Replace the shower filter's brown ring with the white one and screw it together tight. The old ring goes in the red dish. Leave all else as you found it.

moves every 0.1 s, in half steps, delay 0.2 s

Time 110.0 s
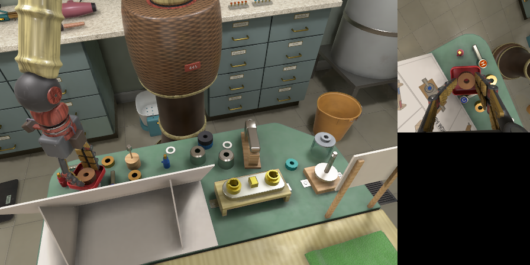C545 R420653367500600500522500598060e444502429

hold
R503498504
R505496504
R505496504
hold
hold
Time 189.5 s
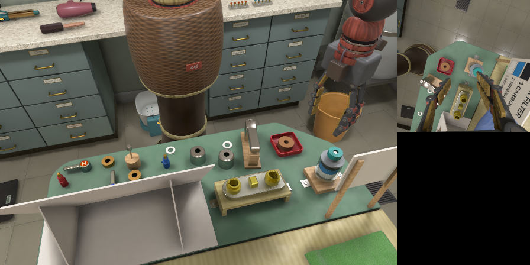C545 R575618378499600500555500417070e527484447

done
